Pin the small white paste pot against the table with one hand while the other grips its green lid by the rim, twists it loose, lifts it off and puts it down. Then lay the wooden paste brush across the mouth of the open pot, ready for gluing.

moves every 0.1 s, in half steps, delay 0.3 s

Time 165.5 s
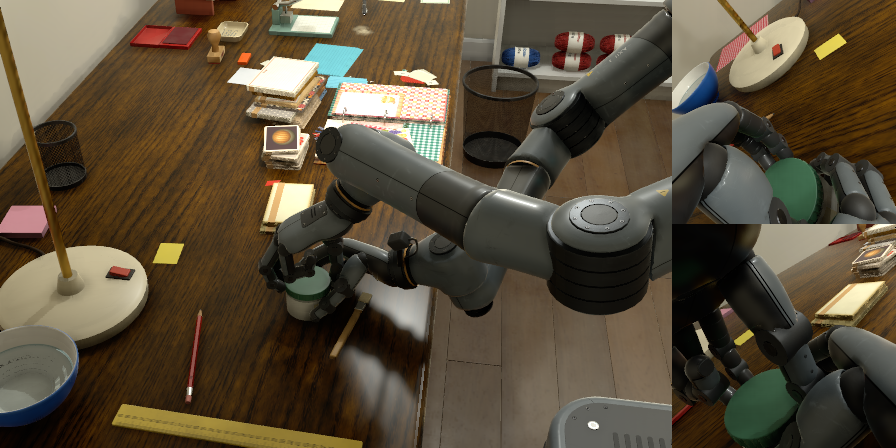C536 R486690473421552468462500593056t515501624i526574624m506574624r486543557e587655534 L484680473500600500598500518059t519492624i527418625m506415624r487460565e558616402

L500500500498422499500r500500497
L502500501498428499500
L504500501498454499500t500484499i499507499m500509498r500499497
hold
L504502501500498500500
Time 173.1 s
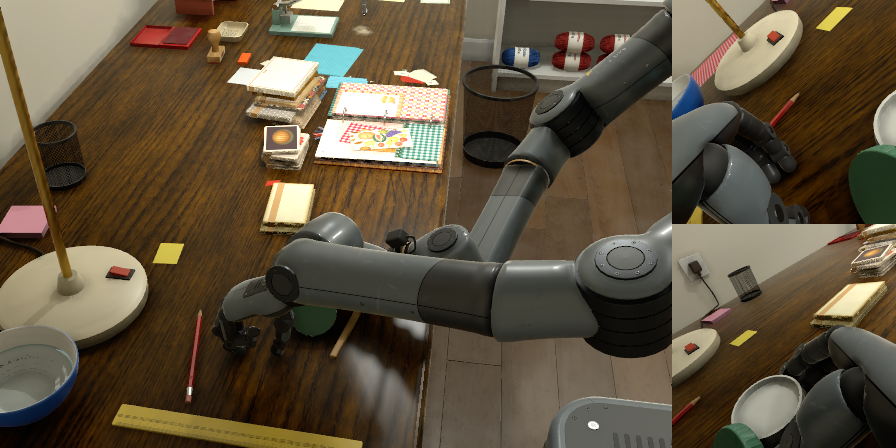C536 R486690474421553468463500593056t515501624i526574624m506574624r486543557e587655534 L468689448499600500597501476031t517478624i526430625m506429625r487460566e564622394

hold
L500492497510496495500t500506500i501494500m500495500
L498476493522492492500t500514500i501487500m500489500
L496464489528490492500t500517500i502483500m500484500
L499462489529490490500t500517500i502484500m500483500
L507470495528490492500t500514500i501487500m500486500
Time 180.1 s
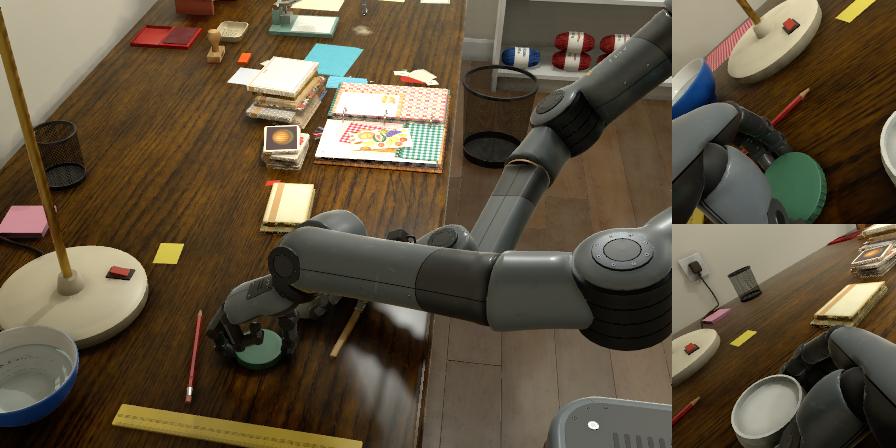C536 R486690474421553468463500593056t515501624i526574624m506575624r486543557e587655534 L468689448500600500599500489059t517490624i527414625m506415624r487458557e563620395

R498494499t500499500i500502500m500501500 L503502500t500501500i500498500m500498500
R501496498t501499501i500502500m500502500 L501490498502500501500t500501500i500497500m500497500
R506496502t501499501i500503500m500502500 L500472500504500501500t500502500i500496500m500497500
R513490506501500498500t502492498i501512500m500513500r500498504 L500450500510500506500t500509500i501491500m500491500r500501504
R522482511503498497500t502490497i502520500m500522500r500498506 L503438497518502513500t500510500i501491500m500491500r500502506
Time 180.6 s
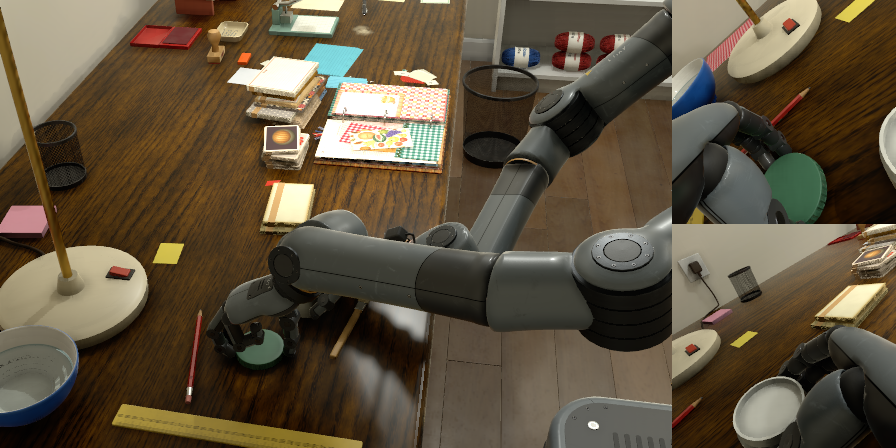C536 R486689474421553468463500593062t514498624i526577625m506577624r486543557e587655535 L469689448499600500599501489064t517493624i527412625m506413624r487458557e563620394

R532468514502492494500i502518500r500498507e501504548 L504436495524502515500i500495500r500502506
R538454517503488490500t501496499m500510500r500499505e502502559 L504444495522500514500i500500499r500501505
R541448519507484485500r500499504e502498559 L501466498515500507500r500500504
R539448519509482484500t500501500e502496554 L500490500
R522466511506488490500t500502501
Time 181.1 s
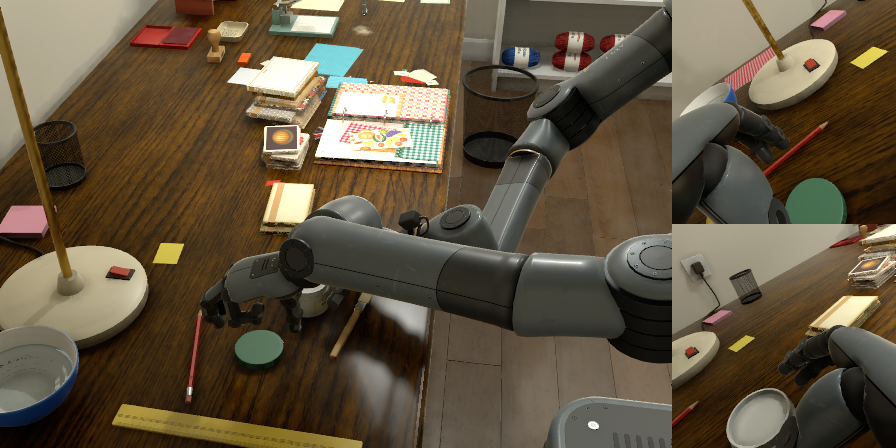C536 R493683477426557465458500591094t516487622i528598625m506599624r487541564e587656545 L469673448489598516599513489083t516503624i528403625m506404624r487460564e569616386

R507488504t500503501
Rt500504501
Rt500504501
Rt500504501
hold
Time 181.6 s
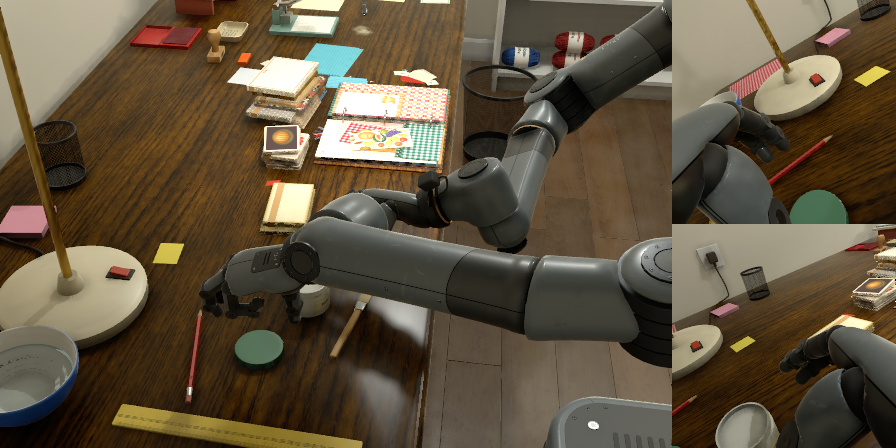C536 R498676479433564462450500587092t517490623i528599625m506600625r487540566e588656552 L469672448489598519598514489083t516503624i528404624m506403624r487460566e570616385

R501498498
hold
hold
hold
Lm500501500
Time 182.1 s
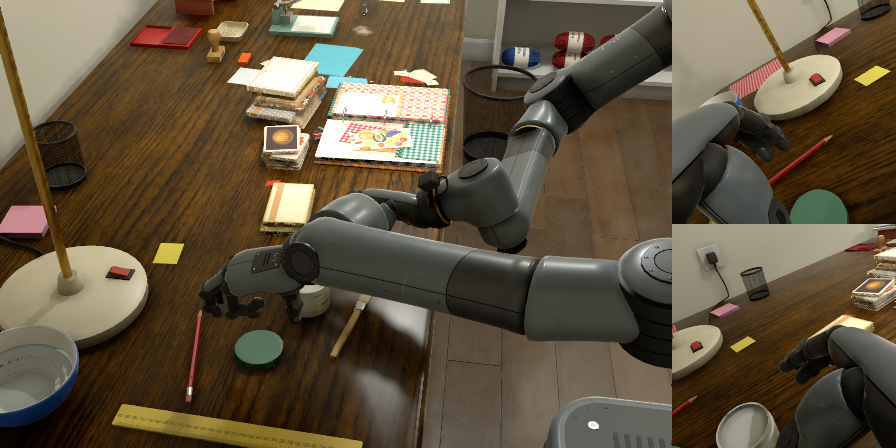C536 R499676479433564462450500587088t517494624i528599625m506600625r487540566e588656552 L469672448489598519598514489083t516503624i528404624m506403624r487460566e570616385

Lt500502500i500497501m500512499
Lt500506499i500494500m500539483
Lt501508498i501493499m500546465
Lt501507498i501495499m500535455
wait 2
Lm500501496
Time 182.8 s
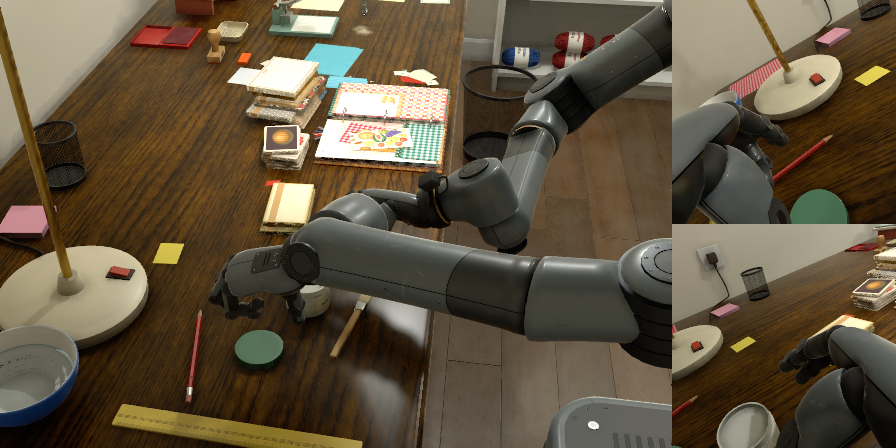C536 R499676479433564462450500587088t517494624i528599625m506600625r487540566e588656552 L469672448489598519598514489071t517510623i529397624m506448598r487460566e570616385

hold
Lm500500499
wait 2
R519486537505492497500 L516502500505500497500t500490502i500502501
R536470572511486496500e522498589 L531504497512500492500t499485502i499508501
R543464589511482496500e529490605 L538504498513498490500t500483497i499512501
R544464587512482495500e534484602 L538504501513498490500t500486491i499510500
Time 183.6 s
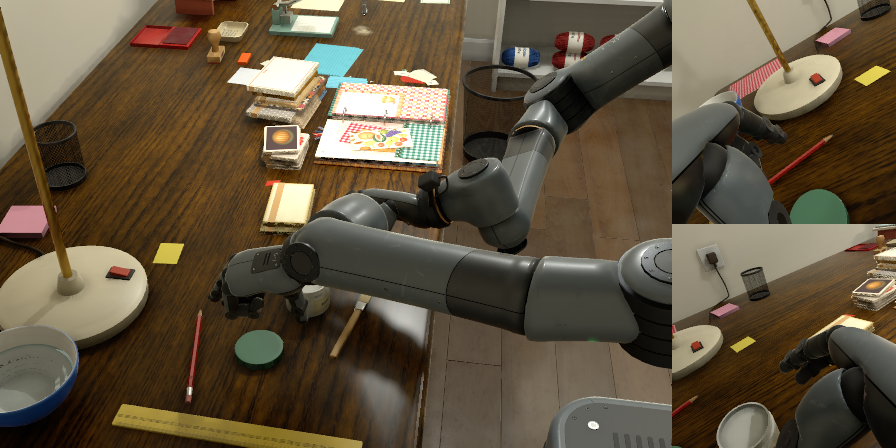C536 R499675480434564462449499586088t517494624i528599625m506600625r487540566e589656555 L469672448489597519599513489070t517512622i529395624m506456575r487460566e570616384

R543464586514482496500e542478599 L537506497515500489500t500487485i499507498
R543464586514482496500e548472595 L536506494515500489500t500489488i499507492
R543464586514482496500e553464595 L537506497515498489500t500490493i499511486
R543464586514482496500e559456591 L537506500515498489500t500492498i499511486
R543464586512482495500e566448587 L537504500513500490500t500496499i499510491
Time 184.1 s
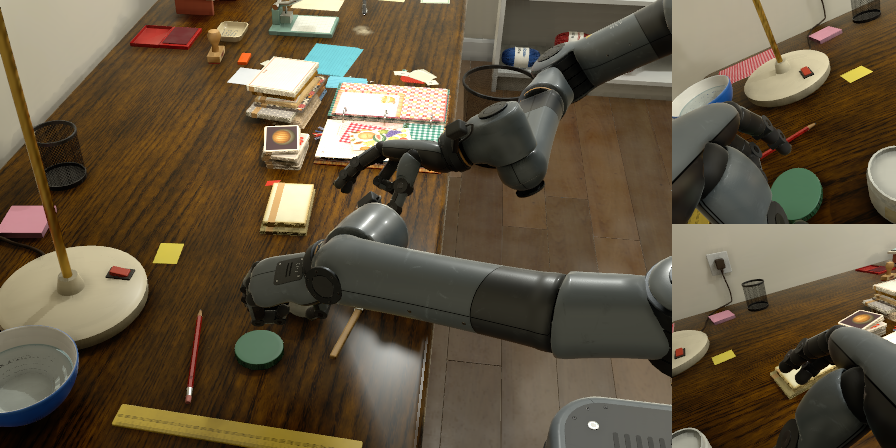C536 R511666503442571459436492576088t517494624i528599625m506600625r487540566e599651582 L479674448497595531599506491037t517487612i527411625m506456575r487460566e577616379

R543466586512482495500e575438584 L537506497513500490500t500499500i500501500
R543464586513482498500e583428578 L538506495515500489500t500496499i500501499m500500499
R543464583513484498500e585414569 L537506497513498488500t500501500i500503499m500500499
R532472564510488498500 L521504500t500499500i500502498m500501500
R521482541507492498500 L507502501i500504499m500500501
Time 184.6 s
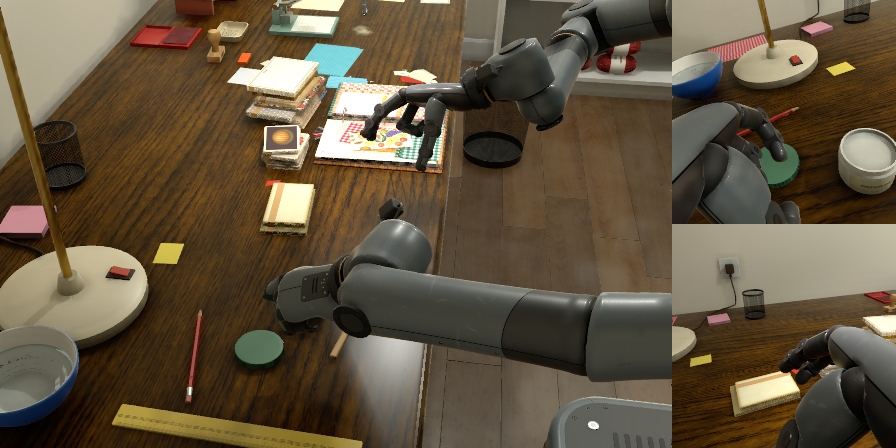C536 R521658524451577459425487565088t517494624i528599625m506600625r487540566e613640601 L488675448505591542600498492022t517479608i527425610m506456575r487460566e581616375

R514488530505494497500 L500502500i500503499m500499500
R512488529505494497500 Lt501495499i500507498m500500497r500500498
R514488520504490498500e538532498 Lt500501500i500501500m500501500r500500501
R513490522503494500500e542604478 Lt500497499i500503499m500500499r500500499
R508498522501500498500e528584479 Lt500502500i500499501m500500502r500500501
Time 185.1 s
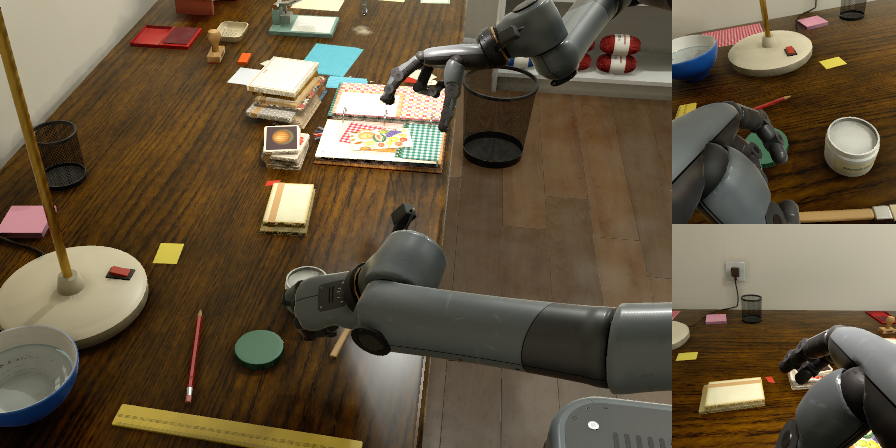C536 R530651540458582461418483554088t517494624i528599625m506600625r487540566e632620613 L493676447509588547600493493018t517477608i526429608m506456575r487460566e584616373

Re509528492 Li500499501
R499502502 Lm500500501
hold
L504506511497502500500t500499500i500501500
L516526540487502502500t500498500i500503499m500500499
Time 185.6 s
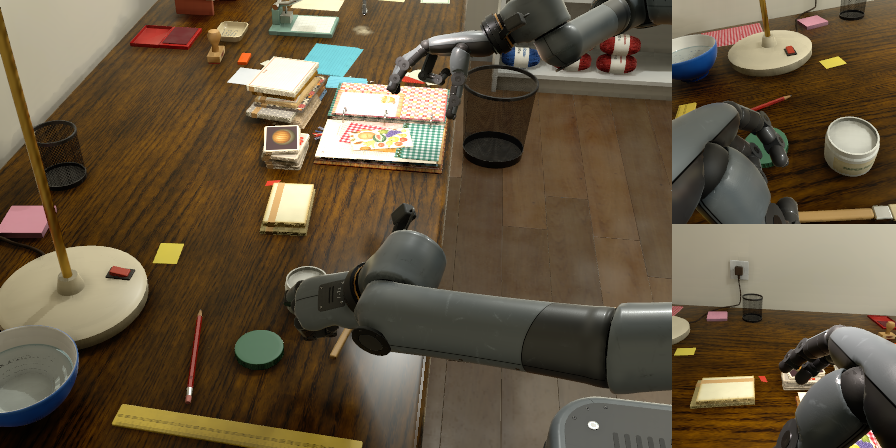C536 R532650544460582460416483551088t517494624i528599625m506600625r487540566e637634611 L493676448509588547600493493017t518476607i526431609m506457575r487460566e584616373

L522544561481502504500t500499500i500501500m500499500
L520550556482502506500t500499500i500501500m500499500
L516550540487502502500t500495499i499505499m500500498r500500498
R501498498 L512546523t500499500i500500501m500501500r500500501
L505540512t500497499i500503499m500501500r500500499
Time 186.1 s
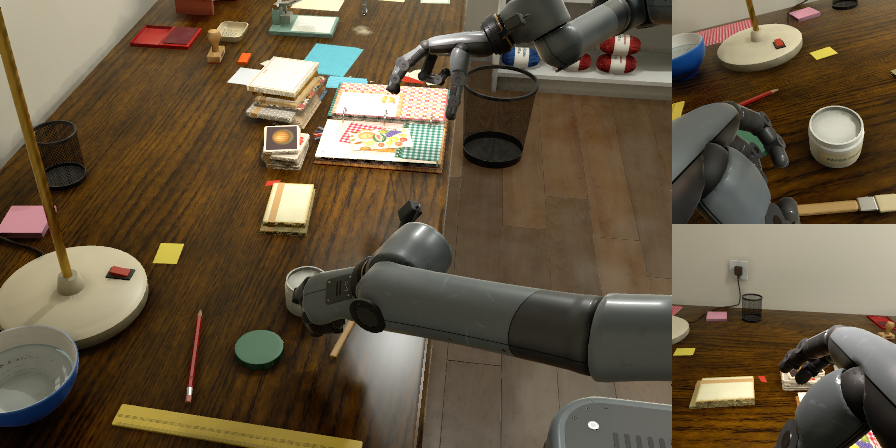C536 R532650544459582461416483551088t517494624i528599625m506600625r487540566e637634611 L496683456508592539600495492015t518476607i526432608m506456574r487460566e579617377

L502532504t500501501i500498501m500500501r500500501
L502520501
Lm500500501
hold
hold
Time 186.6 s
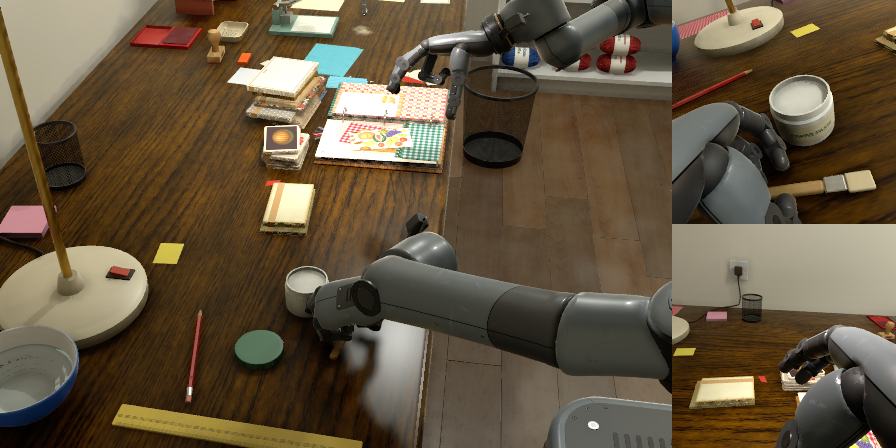C536 R532649544459582461416483551088t517494624i528599625m506600625r487540566e637634611 L498693460508593535600495492010t518472607i526435608m506456574r487460566e577621379

L500502500t500499500i500502500
Lt500495500i500505500
hold
Li499505500
Li499505500
Li499505500
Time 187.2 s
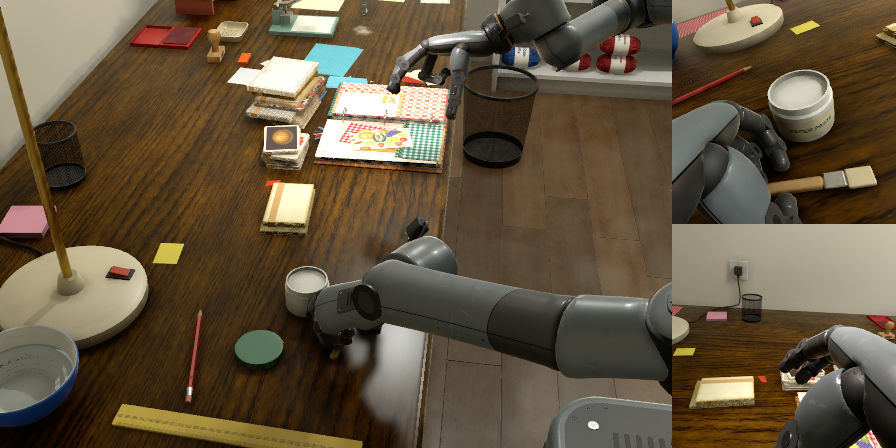C536 R532649544459582461416483551088t517494624i528599625m506600625r487540566e637634611 L498694460508593535600495492008t518471607i525437609m506457575r487460566e577622379

Lt499499500i499505500
Lt499498501i499505500
Lt499497501i499505500
Lt499500500i500501499
Lt500498499i500502498m500500498r500500499
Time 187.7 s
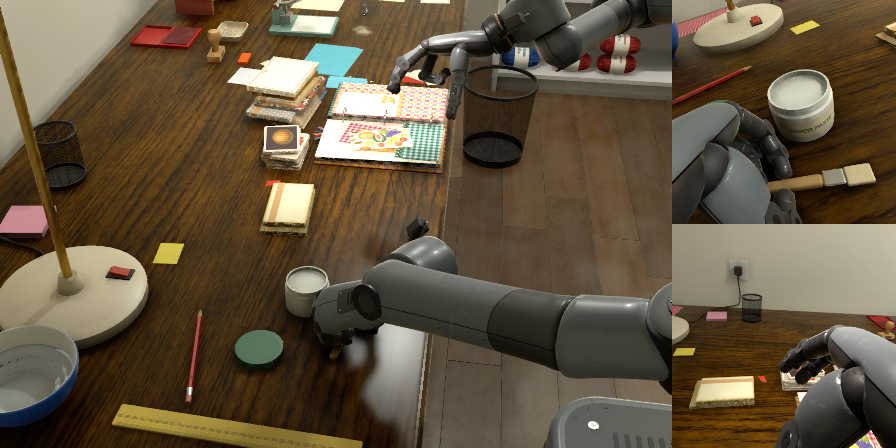C536 R532649544459582461416483551088t517494624i528599625m506600625r487540566e637634611 L498694460508593535600495492001t518468607i525444609m506457575r487460566e577622379

Lt501495497i500504496m500500497r500500497
L500502500i500505497m500500497
Lm500500497r500500497
L499498502t500497500i500503499m500500497r500500497
L499492502t500498500m500500497r500500497
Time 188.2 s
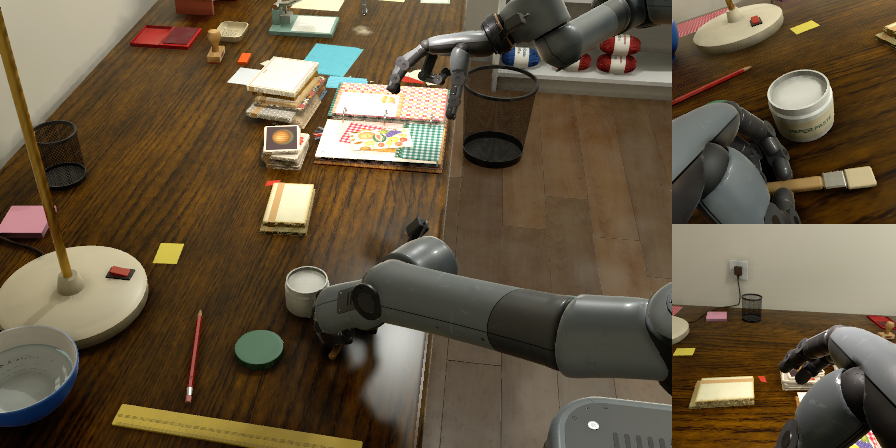C536 R532649544459582461416483551088t517494624i528599625m506600625r487540566e637634611 L498694460508593535600495492000t518467607i525446609m506456573r487460565e577622379

L500486500m500500497
L500480500r500499498
L500474500
L498462499
L500450500
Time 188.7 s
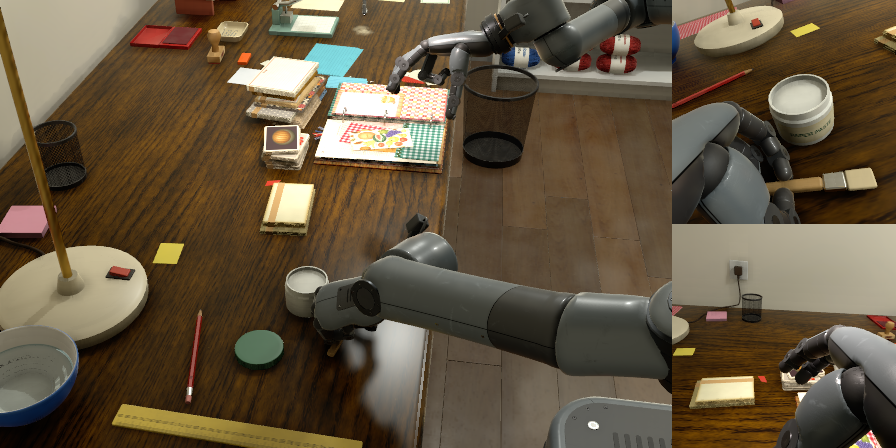C536 R532649544459582461416483551088t517494624i528599625m506600625r487540566e637634611 L498691461508593535600495492000t517467607i525446609m506456568r487460560e577621379

L500444500
L498446499
L500464500
L500486500
hold
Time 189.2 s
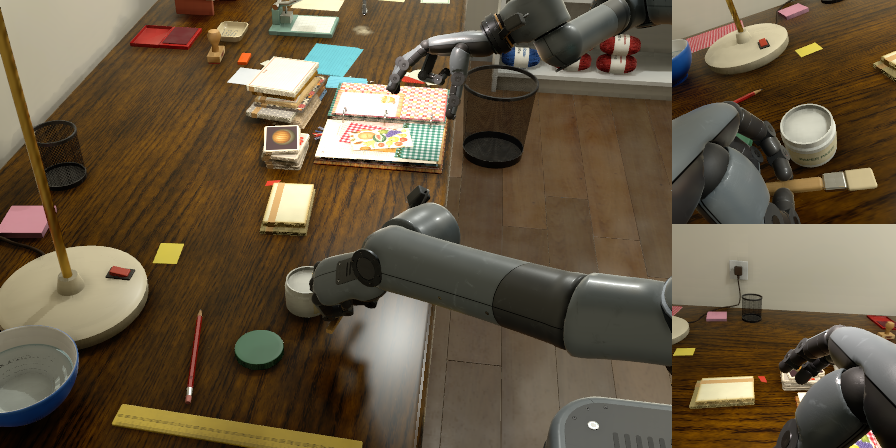C536 R532649544459582461416483551088t517494624i528599625m506600625r487540566e637634611 L498680460508593535600495492000t517467607i525446609m506456568r487459559e578616378

hold
L469496524500486500500
L440494549500472500500
L427500562499466502500t501497499
R499502502 L431508557499468502500t501496499i500504498m500499499
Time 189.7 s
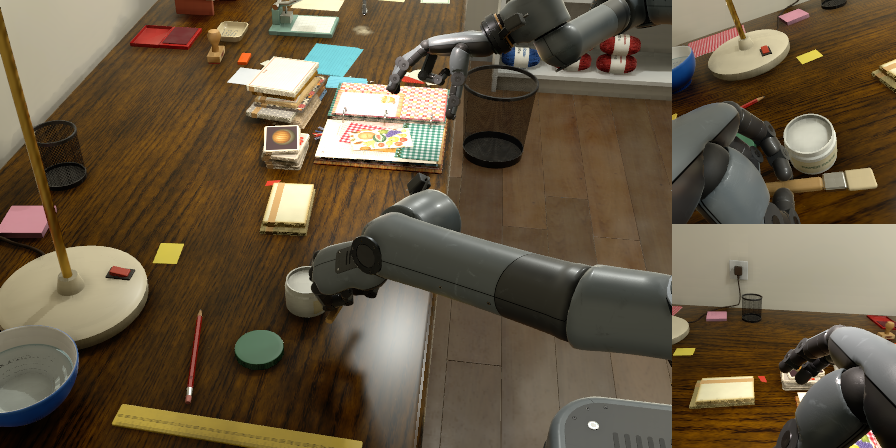C536 R532649544459582461416483551088t517494624i528599625m506600625r487540566e637634611 L498677461507593535600495493000t517467607i525446609m506456568r487459559e578614377

L458518535499478502500m500499498r500499499
L484528513t501495498i500505497r500499498
L497528500t501496498m500500498
L500518500t501498499i500503498m500500499
L500510500m500500501r500500501
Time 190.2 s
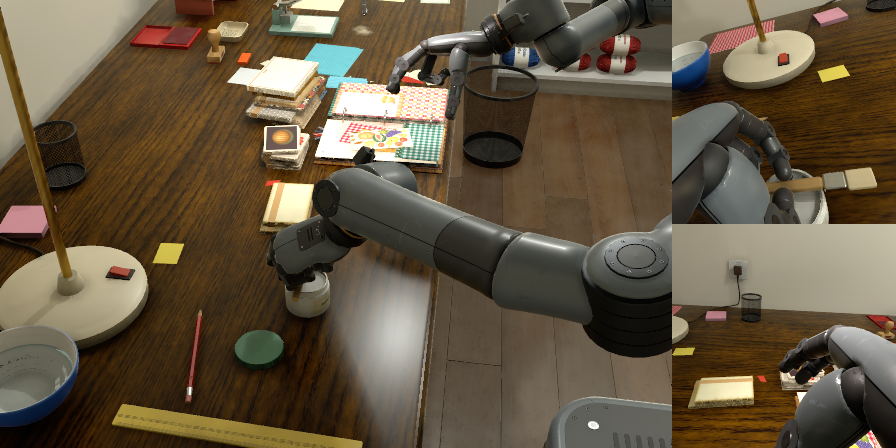C536 R532650544459582461416483551088t517494624i528599625m506600625r487540566e637634611 L482679473499593536598494517000t517467607i525446609m506455566r487458559e565620392

hold
Lr500500502
hold
Li500502499m500500501
L500500500t500499500i500501500m500500501r500500499
L500498500t500501500i500499500m500500499
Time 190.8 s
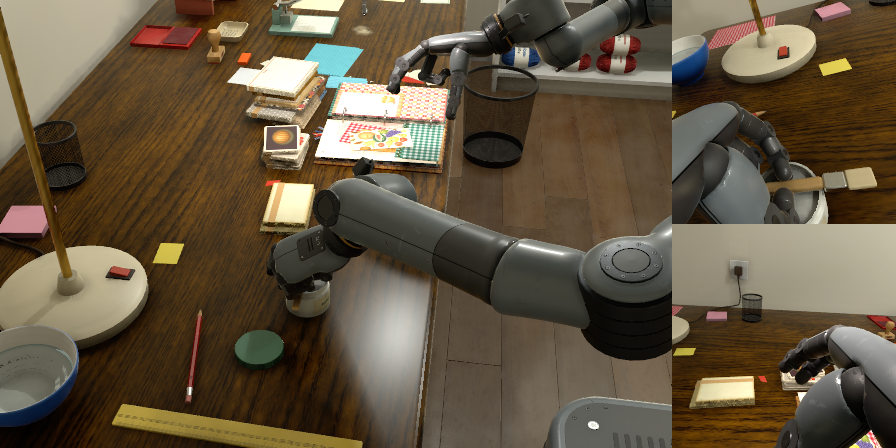C536 R532650544459582461416483551088t517494624i528599625m506600625r487540566e637634610 L482682473498593536598495517000t518467607i525446609m506455567r487458560e565621393

Lt500502500m500500499
L500496500t500502500i500498500
L500488500t500503500i500497500
L500476500t500505500i501493500m500500502r500500501
L501460498t500510500i501487500m500501505r500501504
L502444494t500513501i502484500m500500506r500501505
L516438474t500512502i501486500m500500505r500501505
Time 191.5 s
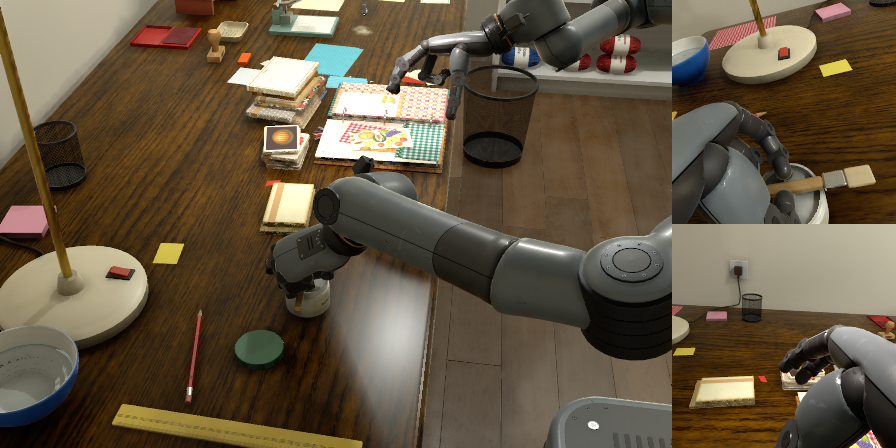C536 R532650544459582461416483551088t517494624i528599625m506600625r487540566e637634611 L482681473498593536598495517005t517470607i525442609m506455566r487458559e565620393

L531444450t500506501m500500504r500501504
L543456434t500502500
L546460427t500500499r500500502
L549464423i500499500
L550464425
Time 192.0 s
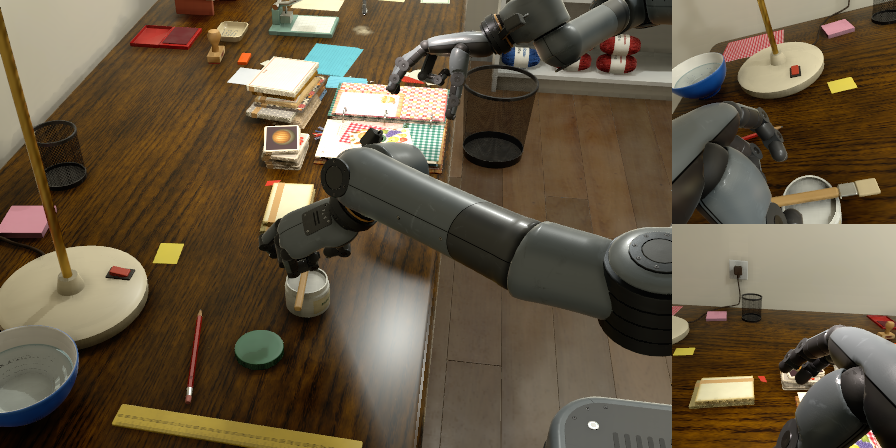C536 R532650544459582461416483551088t517494624i528599625m506600625r487540566e637634611 L486668468498593536598496517029t517485609i527424609m506456573r487459565e569614386

L550464425
L546466429
L530478455
hold
hold
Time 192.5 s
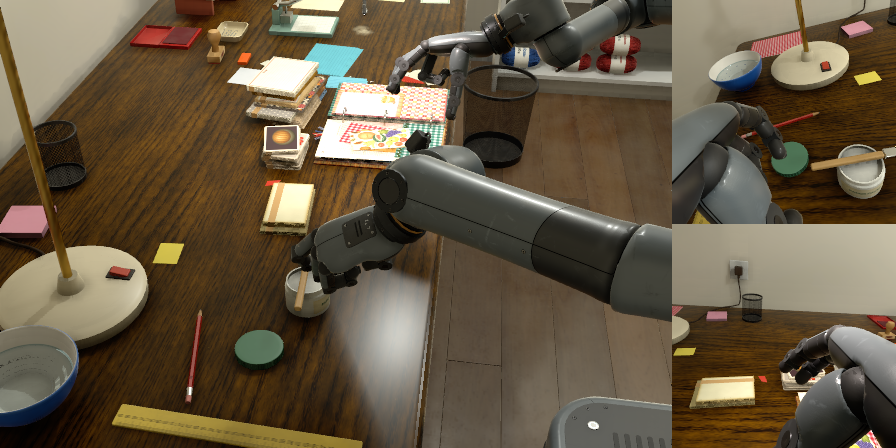C536 R532650544459582461416483551088t517494624i528599625m506600625r487540566e637634611 L499658448498593536598496517029t517485608i527422609m506456575r487459567e586602371

L497502500
hold
hold
L500500500
hold
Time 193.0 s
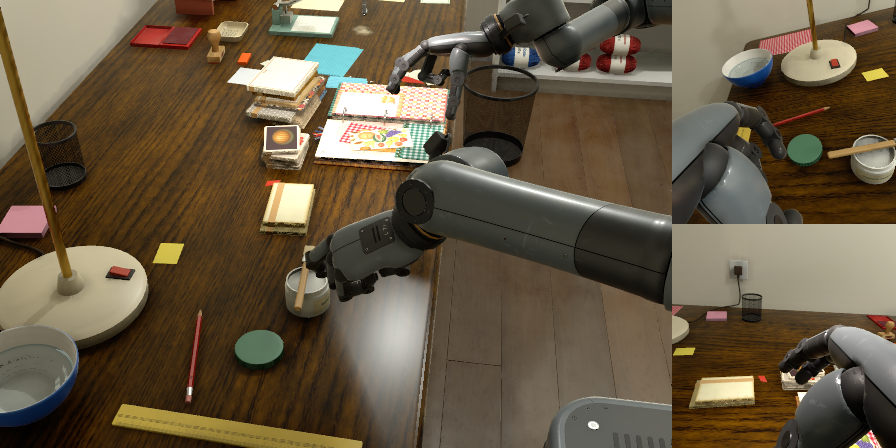C536 R532650544459582461416483551088t517494624i528599625m506600625r487540566e637634611 L502655442498593536598495517029t517485608i527422609m506456575r487459567e592598369

hold
hold
hold
hold
hold
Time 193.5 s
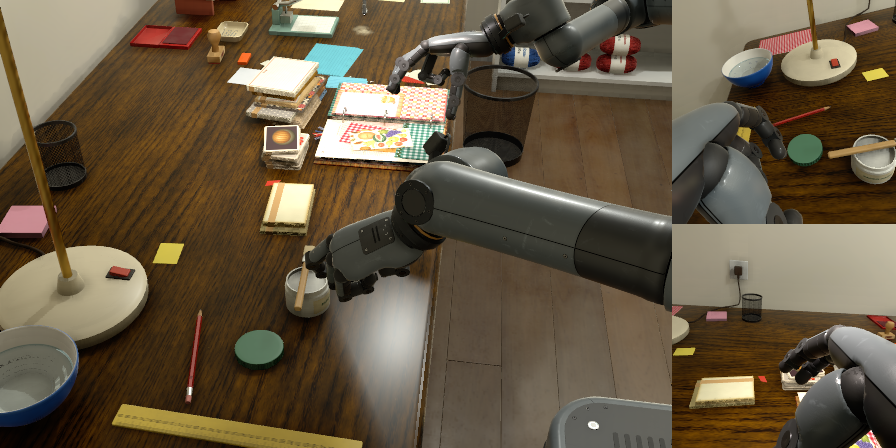C536 R532650544459582461416483551088t517494624i528599625m506600625r487540566e637634611 L502655442498593536598495517029t517485608i527422609m506456575r487459567e592598369

hold
hold
hold
hold
hold
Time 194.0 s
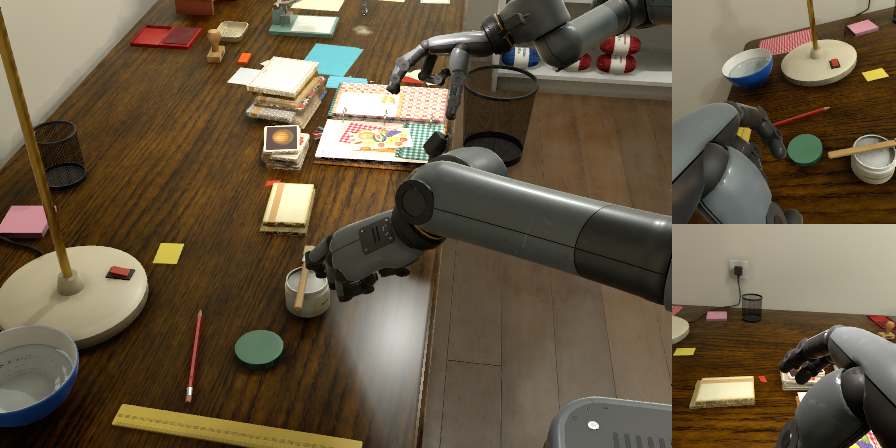C536 R532650544459582461416483551088t517494624i528599625m506600625r487540566e637634610 L502655442498593536598495517029t517485608i527422609m506456575r487459567e592598369

hold
hold
hold
hold
hold
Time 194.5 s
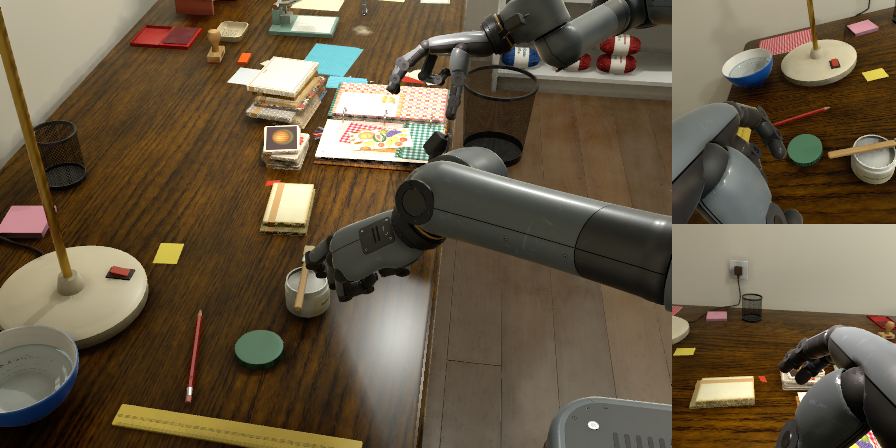C536 R532650544459582461416483551088t517494624i528599625m506600625r487540566e637634610 L502655442498593536598495517029t517485608i527422609m506456575r487459567e592598369

done
